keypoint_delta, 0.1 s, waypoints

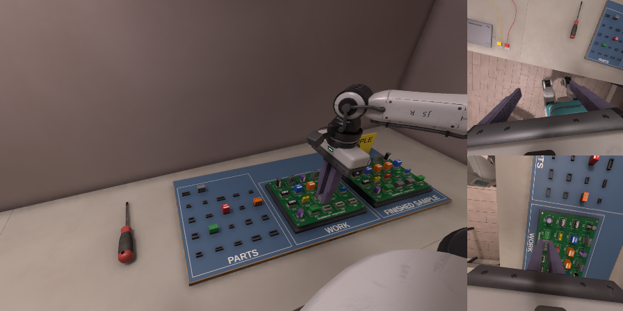R 239 427 435, -1 100 0, -31 0 95, 13. L -285 131 31, 0 100 0, 74 0 68, 128. Base. Head -42 34. Camera 525, 0 57 82, 100 0 0

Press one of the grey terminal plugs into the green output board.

R526505511495500513504500489 L500499499 B500500500 E500500
